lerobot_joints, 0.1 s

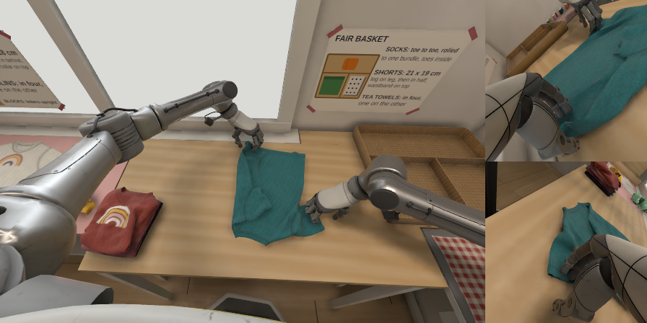R joints 31 61 -55 127 74 -63 -36, 440 -205 861, 2 -14 -99, -13 98 -14, 42, tips 14 22 134, 25 79 135, 6 80 135, -11 81 131. L joints 59 31 -57 67 101 -66 -65, 690 78 874, -1 -5 -100, 14 99 -5, 40, tips 14 -22 134, 25 -78 135, 7 -78 135, -11 -79 131. Torso joints 802. Base. Head 9 52. Camera 131 10 1494, 61 9 -79, 15 -99 0
{"right_j1.pos": 30.7, "right_j2.pos": 60.7, "right_j3.pos": -54.9, "right_j4.pos": 126.9, "right_j5.pos": 74.3, "right_j6.pos": -62.6, "right_j7.pos": -35.8, "right_grip.pos": 40, "right_thumb_x.pos": 13.9, "right_thumb_y.pos": 21.7, "right_thumb_z.pos": 133.9, "right_index_x.pos": 24.9, "right_index_y.pos": 79.4, "right_index_z.pos": 135.4, "right_middle_x.pos": 5.9, "right_middle_y.pos": 79.8, "right_middle_z.pos": 135.1, "right_ring_x.pos": -11.4, "right_ring_y.pos": 80.5, "right_ring_z.pos": 131.3, "left_j1.pos": 58.9, "left_j2.pos": 30.9, "left_j3.pos": -57.0, "left_j4.pos": 67.0, "left_j5.pos": 100.6, "left_j6.pos": -66.0, "left_j7.pos": -65.0, "left_grip.pos": 38, "left_thumb_x.pos": 13.9, "left_thumb_y.pos": -22.4, "left_thumb_z.pos": 134.3, "left_index_x.pos": 24.5, "left_index_y.pos": -78.3, "left_index_z.pos": 135.3, "left_middle_x.pos": 6.9, "left_middle_y.pos": -78.5, "left_middle_z.pos": 135.2, "left_ring_x.pos": -11.4, "left_ring_y.pos": -78.8, "left_ring_z.pos": 131.3, "t1.pos": 801.9, "forward.pos": 0.0, "left.pos": 0.0, "turn_left.pos": 0.0, "pan.pos": 8.6, "tilt.pos": 51.6}

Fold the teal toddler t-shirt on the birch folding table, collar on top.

{"right_j1.pos": 30.7, "right_j2.pos": 60.6, "right_j3.pos": -55.1, "right_j4.pos": 126.8, "right_j5.pos": 74.0, "right_j6.pos": -62.7, "right_j7.pos": -35.7, "right_grip.pos": 40, "right_thumb_x.pos": 13.6, "right_thumb_y.pos": 21.4, "right_thumb_z.pos": 133.8, "right_index_x.pos": 24.9, "right_index_y.pos": 81.3, "right_index_z.pos": 135.5, "right_middle_x.pos": 6.9, "right_middle_y.pos": 79.8, "right_middle_z.pos": 135.1, "right_ring_x.pos": -11.4, "right_ring_y.pos": 80.6, "right_ring_z.pos": 132.0, "left_j1.pos": 58.7, "left_j2.pos": 30.9, "left_j3.pos": -56.7, "left_j4.pos": 66.9, "left_j5.pos": 100.9, "left_j6.pos": -66.0, "left_j7.pos": -65.4, "left_grip.pos": 38, "left_thumb_x.pos": 13.9, "left_thumb_y.pos": -22.4, "left_thumb_z.pos": 134.3, "left_index_x.pos": 24.5, "left_index_y.pos": -78.3, "left_index_z.pos": 135.3, "left_middle_x.pos": 6.9, "left_middle_y.pos": -78.4, "left_middle_z.pos": 135.3, "left_ring_x.pos": -11.3, "left_ring_y.pos": -79.0, "left_ring_z.pos": 131.3, "t1.pos": 801.8, "forward.pos": 0.0, "left.pos": 0.0, "turn_left.pos": 0.0, "pan.pos": 8.6, "tilt.pos": 51.6}
